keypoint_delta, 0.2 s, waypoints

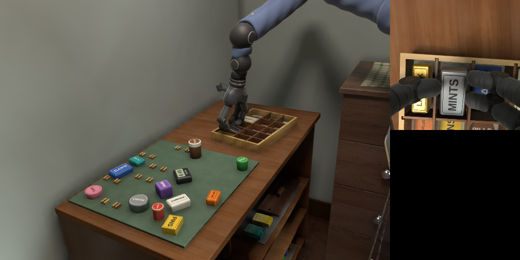R 104 556 1281, -16 98 12, 65 1 76, 30, tips 0 -28 159, 15 24 160, -15 24 160. Camera 597, -3 40 91, 100 7 0

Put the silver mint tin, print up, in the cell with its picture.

R500500500496500495504500505t500495500i500506500m500506500
